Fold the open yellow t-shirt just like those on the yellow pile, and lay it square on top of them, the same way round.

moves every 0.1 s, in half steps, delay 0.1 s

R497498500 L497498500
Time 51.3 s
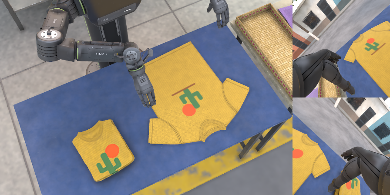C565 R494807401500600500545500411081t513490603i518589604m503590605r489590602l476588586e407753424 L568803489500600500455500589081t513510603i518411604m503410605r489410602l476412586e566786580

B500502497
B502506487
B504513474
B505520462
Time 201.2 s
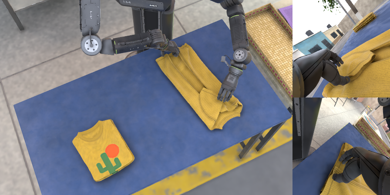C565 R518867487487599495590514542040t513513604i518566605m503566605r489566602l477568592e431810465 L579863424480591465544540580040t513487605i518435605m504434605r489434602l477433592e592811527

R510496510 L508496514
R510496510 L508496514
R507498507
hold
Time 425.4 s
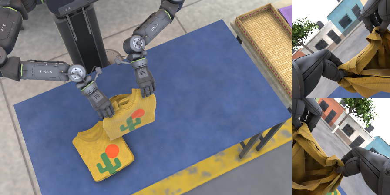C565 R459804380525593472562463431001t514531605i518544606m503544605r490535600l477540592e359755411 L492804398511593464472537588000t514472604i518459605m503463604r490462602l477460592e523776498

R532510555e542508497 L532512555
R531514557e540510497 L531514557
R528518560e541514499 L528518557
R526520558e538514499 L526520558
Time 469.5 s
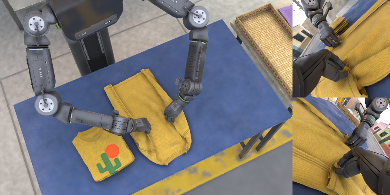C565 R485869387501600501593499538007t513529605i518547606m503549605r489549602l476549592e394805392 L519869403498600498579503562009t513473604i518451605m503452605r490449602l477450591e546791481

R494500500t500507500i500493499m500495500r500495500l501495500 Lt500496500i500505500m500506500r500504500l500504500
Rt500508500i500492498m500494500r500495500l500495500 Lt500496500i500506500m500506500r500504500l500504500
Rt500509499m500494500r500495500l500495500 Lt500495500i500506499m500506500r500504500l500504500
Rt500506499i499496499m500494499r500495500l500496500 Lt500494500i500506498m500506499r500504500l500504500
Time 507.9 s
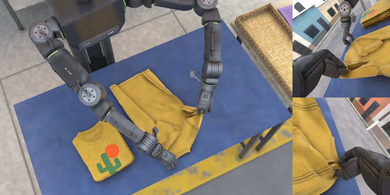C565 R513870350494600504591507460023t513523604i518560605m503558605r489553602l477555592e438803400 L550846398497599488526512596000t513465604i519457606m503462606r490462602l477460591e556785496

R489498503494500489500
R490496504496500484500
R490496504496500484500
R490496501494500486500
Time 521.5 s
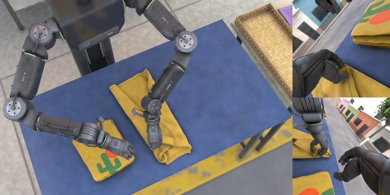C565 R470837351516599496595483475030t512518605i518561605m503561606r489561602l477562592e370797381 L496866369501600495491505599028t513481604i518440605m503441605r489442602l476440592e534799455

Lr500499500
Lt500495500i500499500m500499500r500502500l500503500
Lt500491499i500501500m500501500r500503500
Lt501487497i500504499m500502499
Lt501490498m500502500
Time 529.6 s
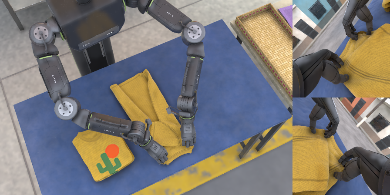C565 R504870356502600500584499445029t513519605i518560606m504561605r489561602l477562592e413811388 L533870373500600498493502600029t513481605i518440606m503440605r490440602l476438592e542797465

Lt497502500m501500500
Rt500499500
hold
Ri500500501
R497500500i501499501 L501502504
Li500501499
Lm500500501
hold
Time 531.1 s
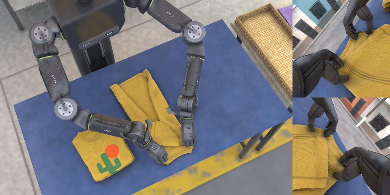C565 R504870356502600500583499445030t513518604i518561606m503561605r489561602l477562592e413811388 L533870373500600498493502600029t512482604i518441605m503440605r490440602l476438592e543797465

R490500493499506501500i499499500 Lt500500501
R489500491499506501500m501500500 Li500499500
R490500493500506500500e499494496
R490502493500506500500
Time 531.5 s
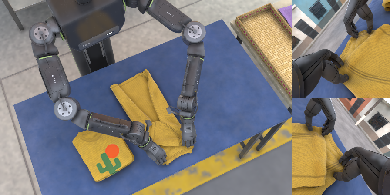C565 R503870355501600500581499442030t513518604i517560606m503561605r489561602l477562592e412811388 L533870373500600498493502600029t512481604i518440605m503440605r490440602l476438592e543797466

R490500493500506500500
R490500493500506500500 Lm501500500
Lm501501501
Li499500501
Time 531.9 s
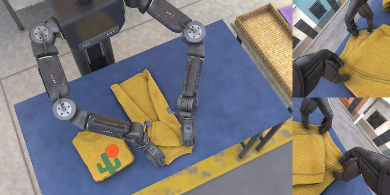C565 R502870354501600500580499439030t513518604i517560606m504560605r489561602l477562592e411810387 L533870373500600499493501600029t512481605i518440605m503440605r490440602l476438592e543797466

Ri500501499m499500500
Lt500501500
hold
Ri501501500
Rm500501500 L500502503
R497496500 L500498503i501500499
R497488500i500500501 L499490501m500500499
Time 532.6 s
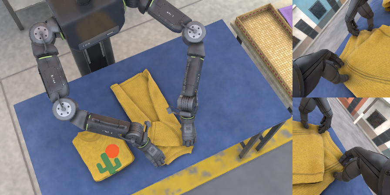C565 R501870353501600500579499439030t513518605i518561605m503560605r489561602l477562592e411811387 L533870373500600498493502600028t512481605i517440606m504441606r490440602l476438592e543797466

R497476500 L499478501t500501500e503486497
R499464501 L499464501e507474501
R497452503499498499500 L497452503497502500500t501500500
R494442503497494497500 L497444506497504500500t500499500
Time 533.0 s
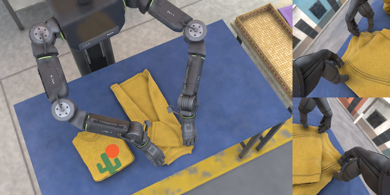C565 R501866353501600500579499439031t513518605i518561606m503561605r489561602l477562592e410809386 L534866373500600498493502600029t512482605i518440605m504441605r490440602l476438592e543795466

R487436504496490496500 L499438510494506500500
R483436508497486494500 L501434516494508500500
R477436511497484494500 L503434523493508499500
R473438515497484494500 L505436528492510500500
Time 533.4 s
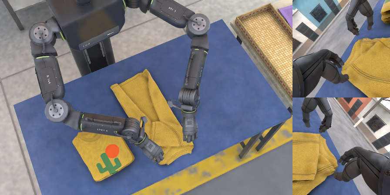C565 R500856354504600498583496444031t513518605i518561606m503561605r489561602l477562592e406806384 L534856375500600495497505600028t512481605i518440605m504441605r490440602l476438592e547790469

R469442517497486494500 L507442533493508499500
R469450517497486494500 L510450533494508500500
R473460515497490494500 L508460528496506501500
R479470513499492496500 L507470524496506501500
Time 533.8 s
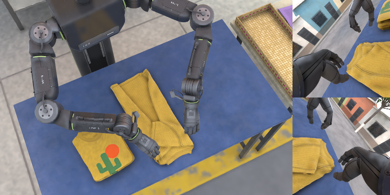C565 R495847356508600496587492451031t513518605i518561606m503561605r489561602l477562592e398803381 L535847379500600491502509600028t512481605i518440605m504441605r490440602l476438592e551786477

R486480508e483486494 L503480517
hold
R496496501500498500500
hold
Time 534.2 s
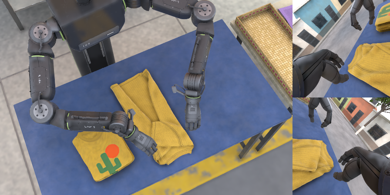C565 R493843357509600496588490453031t513518605i518561606m503561605r489561602l477562592e393801380 L536843382499599489504511599028t512481605i518440605m504441605r490440602l476438592e553784481

hold
R497498503
hold
hold
R499498501 L499496501
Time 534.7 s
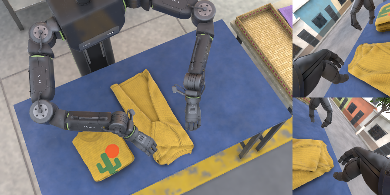C565 R493843357509600496588490454031t513518604i518561606m503561605r489561602l477562592e393801380 L536843382499599490504510599028t512481605i518440605m504441605r490440602l476438592e553784481

R499488501e504490501 L499488501e499484493
R499472501e504474501 L499472501e499468493
R499452501e503456500 L499454501e497452494
R497438503e503446500 L497438503e499446496
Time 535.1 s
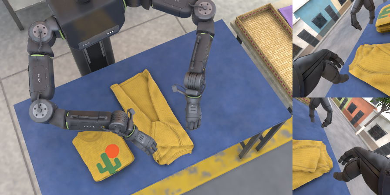C565 R493841357509600496588490454031t513518605i518561606m503561605r489561602l477562592e393799380 L536841382499599490504510599028t512481605i518440605m504441605r490440602l476438592e553782481

R497432503e504442499 L497432503e500442497
R499436501e503444500 L497436503e499444496
R499442501e503446500 L497442500e499446496
R499448501e504448501 L497448500e497450494
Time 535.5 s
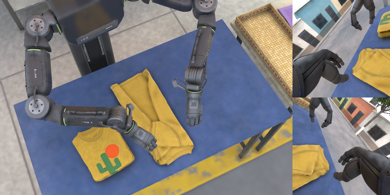C565 R493830357509600496588490454031t513518605i518561606m503561605r489561602l477562592e393789380 L536830382499599490504510599028t512481605i518440605m504441605r490440602l476438592e553772481

R499456501e504450501 L497454500e497452494
R499470501e504462501 L497468503e497464494
hold
hold
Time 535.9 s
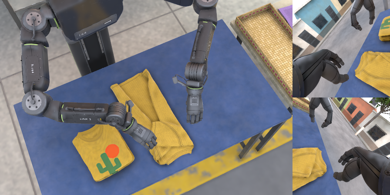C565 R493823357509600496588490454031t513518605i518561606m503561605r489561602l477562592e393781380 L536823382499599490504510599028t512481605i518440605m504441605r490440602l476438592e553764481

hold
L499498501
L499498501
hold
B499500500
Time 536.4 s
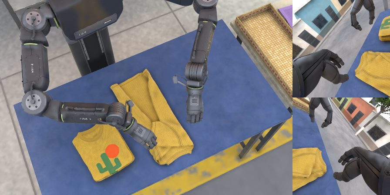C565 R493823357509600496588490454031t513518605i518561606m503561605r489561602l477562592e393780380 L536823382499599490504510599028t512481605i518440605m504441605r490440602l476438592e553763481

B491500500
B476500500
B461500500
B450500501
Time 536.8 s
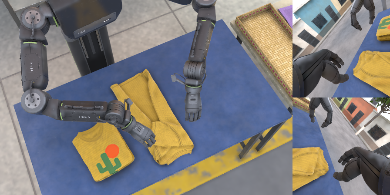C565 R491824362509600497588491454031t513518605i518561606m503561605r489561602l477562592e391780384 L534824386499600490504510599028t512481605i518440605m504441605r490440602l476438592e550763485

B444500501
B442500501
B447501500
B456501500
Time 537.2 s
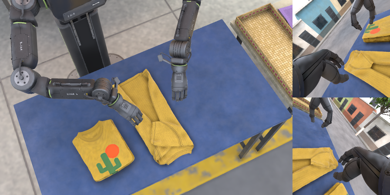C565 R478822385509599496588490454031t513518605i518561606m503561605r489561602l477562592e380780404 L521822409499599489503511599028t512481605i518440605m504441605r490440602l476438592e539763505

B469500500
R501502496 B485500501
hold
hold
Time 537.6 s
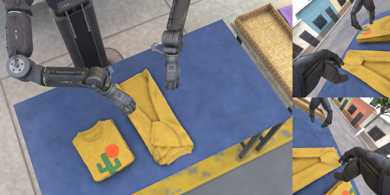C565 R472822395509599496588490454031t513518605i518561606m503561605r489561602l477562592e374780416 L516822419499599489503511599028t512481605i518440605m504441605r490440602l476438592e532763517

hold
hold
hold
hold
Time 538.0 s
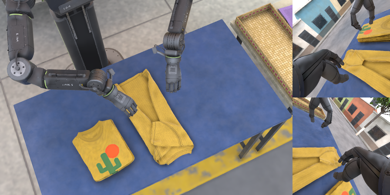C565 R473823393509600496588490454031t513518605i518561606m503561605r489561602l477562592e373780416 L516823418499599490503510599028t512481605i518440605m504441605r490440602l476438592e532763517

hold
hold
R496502507t500498500i500502500m500501500r500502500l500502500 L496502507t500503500i500497501m500497501r500497500l500497500
R489504517500502500500 L489504517
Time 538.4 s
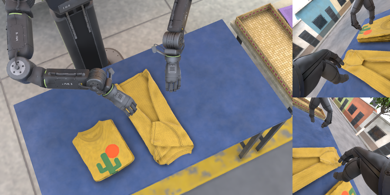C565 R473823393509600496588490454031t513518605i518561606m503561605r489561602l477562592e373780416 L516823418499599490503510599028t512481605i518440605m504441605r490440602l476438592e532763517

R480510531t500499500 L480510531500498500500i500498500
R477516539500504500500 L473516538500496500500
R470526549500504500500 L469524548
R468530556500506500500 L464530555500496500500
